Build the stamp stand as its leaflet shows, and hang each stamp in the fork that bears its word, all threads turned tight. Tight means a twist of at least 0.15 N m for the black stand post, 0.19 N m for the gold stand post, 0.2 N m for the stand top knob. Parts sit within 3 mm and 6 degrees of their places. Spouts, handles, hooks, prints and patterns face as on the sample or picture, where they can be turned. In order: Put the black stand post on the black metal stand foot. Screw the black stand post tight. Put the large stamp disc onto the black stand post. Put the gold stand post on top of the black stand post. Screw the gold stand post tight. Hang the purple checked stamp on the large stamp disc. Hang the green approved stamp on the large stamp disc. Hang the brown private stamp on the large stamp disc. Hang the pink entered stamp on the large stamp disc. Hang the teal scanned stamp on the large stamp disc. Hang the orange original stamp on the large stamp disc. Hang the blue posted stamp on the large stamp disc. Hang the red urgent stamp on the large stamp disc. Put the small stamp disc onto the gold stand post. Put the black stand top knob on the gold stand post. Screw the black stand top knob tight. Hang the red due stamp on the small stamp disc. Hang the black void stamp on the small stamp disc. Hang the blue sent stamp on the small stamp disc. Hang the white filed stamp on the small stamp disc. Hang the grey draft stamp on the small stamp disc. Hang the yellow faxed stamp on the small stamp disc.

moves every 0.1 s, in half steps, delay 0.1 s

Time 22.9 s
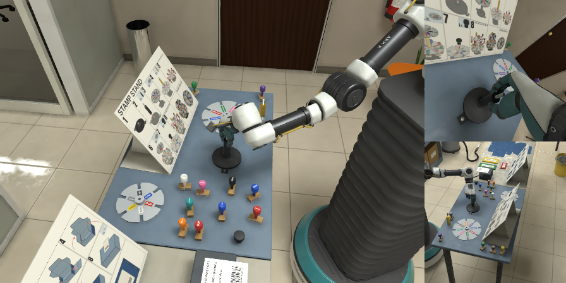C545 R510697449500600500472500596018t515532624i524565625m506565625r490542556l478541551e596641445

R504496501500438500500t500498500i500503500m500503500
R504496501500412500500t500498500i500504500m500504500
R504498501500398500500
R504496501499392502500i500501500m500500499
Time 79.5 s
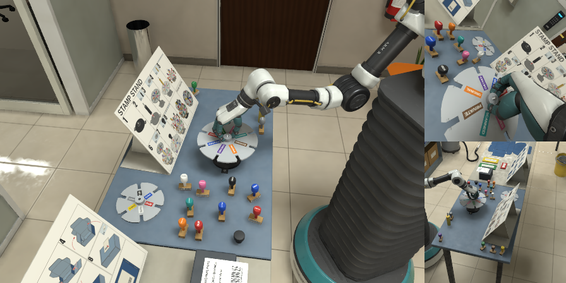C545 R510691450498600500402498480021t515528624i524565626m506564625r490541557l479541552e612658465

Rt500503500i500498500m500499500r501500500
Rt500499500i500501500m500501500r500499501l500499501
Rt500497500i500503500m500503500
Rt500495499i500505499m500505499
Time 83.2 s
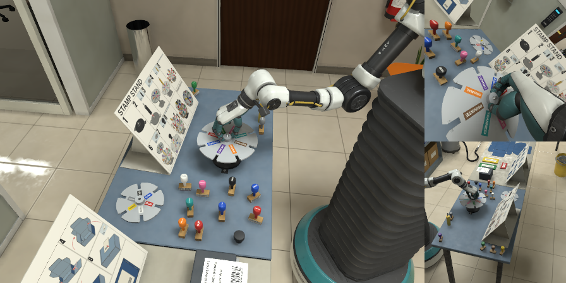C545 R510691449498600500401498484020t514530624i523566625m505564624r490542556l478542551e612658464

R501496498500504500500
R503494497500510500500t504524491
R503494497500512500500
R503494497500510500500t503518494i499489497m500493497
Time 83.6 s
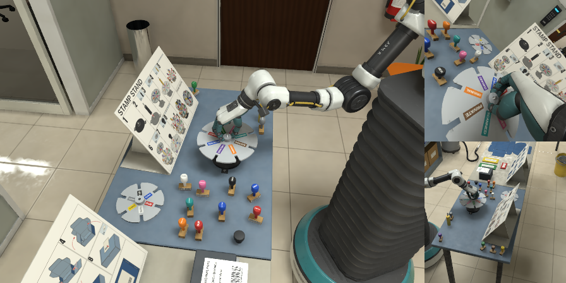C545 R510691449498600500401498487020t514530624i523566625m505564624r490543556l478542551e612658463

Rt501506498i500496499m500498499
R503496497t500499500i500501500m500501500
Rt500497500i499503500m500503500
Rt501496500i499505500m500505500
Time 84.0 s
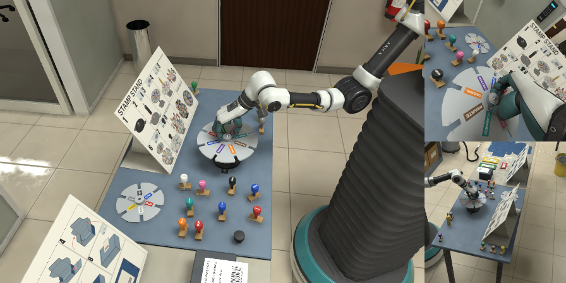C545 R510691449499600500400499491022t514528624i524567625m505565625r490543556l478542551e613658462

Rt501494500i500506500m500506500r500498504l500498503
Ri501503500m501504501r500499504l500499503
Rr500500505l501498506
Rr500499505l500499503
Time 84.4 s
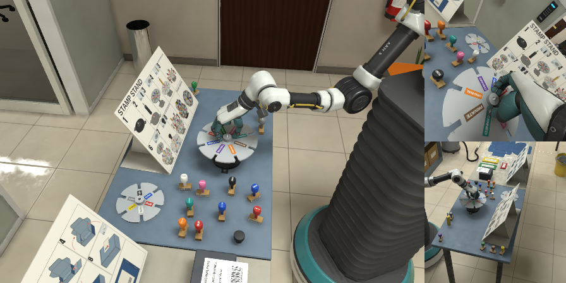C545 R510691449498600500400498491034t514522624i523572625m506571625r490541559l478541553e613658462

Rt501500501r500500503l500500503
Rr500500502l500500502
Rr500500502
Rr500499503
Rr500499501l501500501
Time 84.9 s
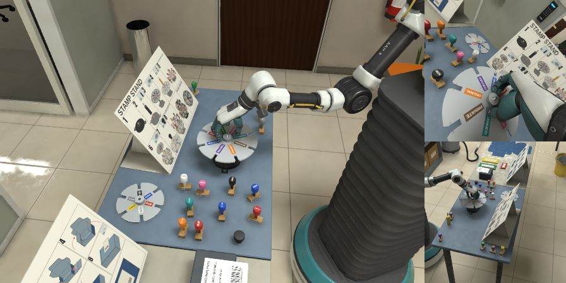C545 R510691449499600500400499491035t515522625i524572625m506572625r490541565l478540558e613658462

Rr500499501
hold
R503498500l500499501
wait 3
R503480500
R505460504500502497500
R516442521500504497500
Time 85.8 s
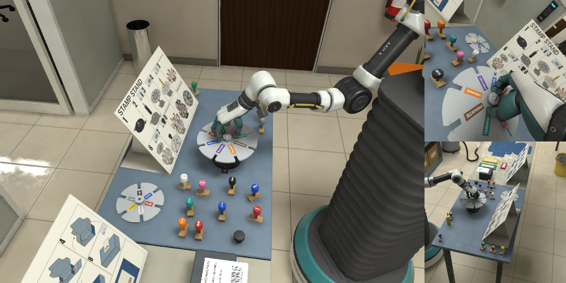C545 R511690449499600500400499491035t515522625i524572625m506572625r490540566l479539560e613658462

R531436541500508497500
R550440565500514500500
R561448583500518500500
R568462593500520500500
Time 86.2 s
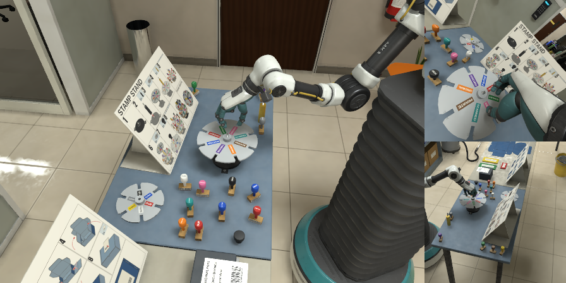C545 R516679457500600500400500496035t515522625i524572625m506572625r490540566l479539560e614659467

R571474596501522498500
R574488596501522498500
R575496594500522500500
R574506593500520500500
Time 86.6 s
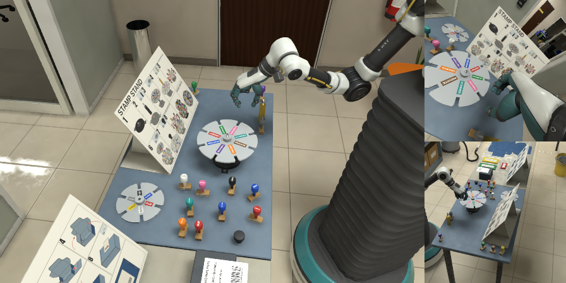C545 R529674476500600500401500511035t515522625i524572625m506572625r490540566l479539560e623663487

R572514589500520500500
R561524577500516497500
R551532564500512497500
R533536541
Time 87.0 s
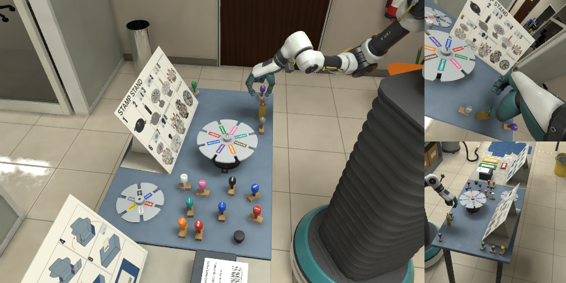C545 R543677494500600500403500524035t515522625i524572625m506572625r490540566l479539560e638656516

R521536525
R508530509500502500500
R503520503
hold
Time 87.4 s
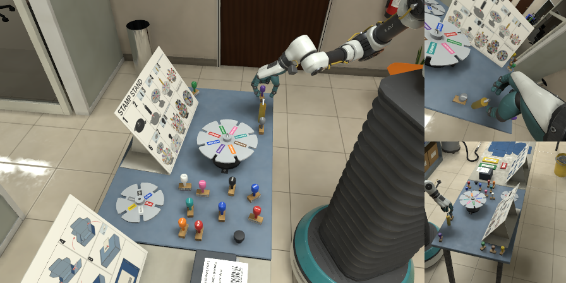C545 R548684501500600500404500527035t515522625i524572625m506572625r490540566l479539560e645649526

hold
R498498499
hold
hold
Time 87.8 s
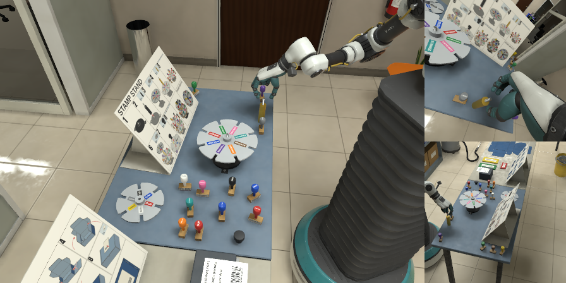C545 R548686501500600500404500527035t515522625i524572625m506572625r490540566l479539560e645650526

hold
hold
R497498495
hold
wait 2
